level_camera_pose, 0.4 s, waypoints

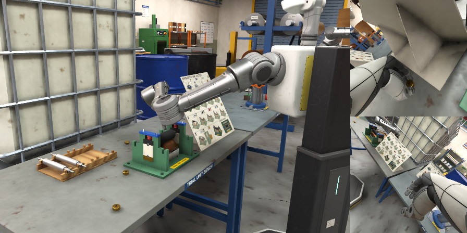R 807 188 1768, 0 100 0, -99 0 17, 34, tips 14 26 134, 25 76 136, 7 76 136, -11 76 131. L -25 491 1519, 0 100 0, -82 0 -57, 16, tips 16 -36 133, 25 -69 135, 7 -68 135, -11 -45 62. Base. Camera 539, 1 26 97, 100 -2 0
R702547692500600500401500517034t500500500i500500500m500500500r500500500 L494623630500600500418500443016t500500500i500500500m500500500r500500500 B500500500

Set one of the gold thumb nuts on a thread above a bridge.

R702547692500600501401500517034m500499500 L494621630500600500417500444001t502472488i498516495m499515494r500499499
